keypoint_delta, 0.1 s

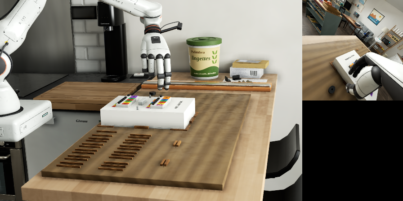R 26 420 1866, -1 100 -2, 10 -2 -99, 33, tips 22 40 177, 34 93 178, 9 94 177, -14 57 94, -31 55 85. Base. Camera 544, -1 25 97, 100 4 0

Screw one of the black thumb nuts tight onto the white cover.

R508503515489499499517500506t500500500i500501500m500500500r500500500l500500500 B500500500
